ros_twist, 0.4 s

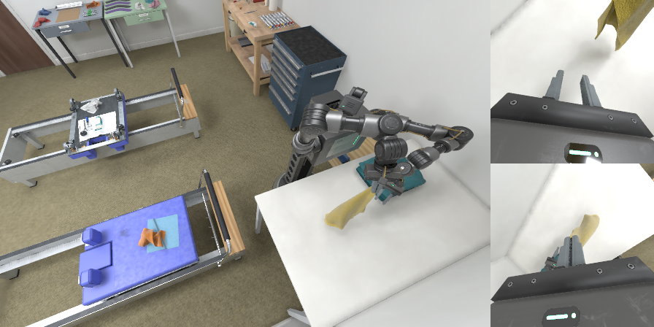R 469 -201 1313, 31 3 -95, -57 -79 -21, 2. L 475 44 983, 33 -62 -71, -92 -36 -11, 33. Base. Camera 603 -818 2081, -51 20 -84, 39 92 -2

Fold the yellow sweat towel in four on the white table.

right_twist: {linear: {x: 0.014, y: -0.010, z: 0.004}, angular: {x: -0.18, y: -0.02, z: 0.56}}
right_gripper: {position: 0.000}
left_twist: {linear: {x: -0.015, y: -0.030, z: 0.000}, angular: {x: -0.12, y: 0.00, z: 0.04}}
left_gripper: {position: 0.033}
cmd_vel: {linear: {x: 0.000, y: 0.000}, angular: {z: 0.000}}
